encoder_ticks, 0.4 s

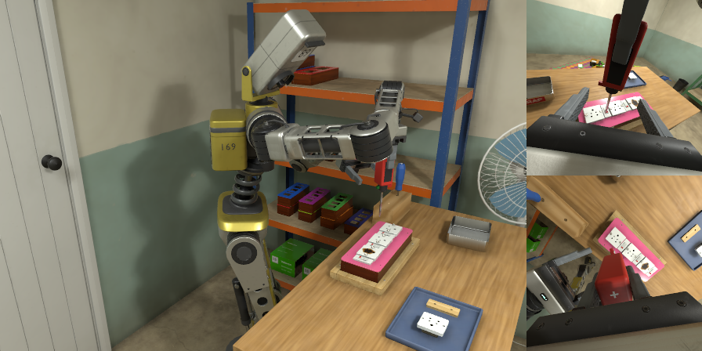R joints 103 45 -83 110 -76 102 51, 397 -171 288, 0 0 -100, 27 -96 0, 42. L joints 34 18 -54 123 -140 51 5, 373 -125 220, 34 -89 -32, -93 -36 1, 86. Torso joints 474. Base. Camera -46 -1368 715, 6 93 -36, 100 -7 -1
3220,2563,1109,3297,1188,3212,2630,42,2432,2248,1436,3449,449,2632,2109,86,474,0,0,2048

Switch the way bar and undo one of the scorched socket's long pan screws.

3217,2591,1117,3316,1191,3223,2576,32,2445,2159,1398,3329,425,2576,2070,86,474,0,0,2048
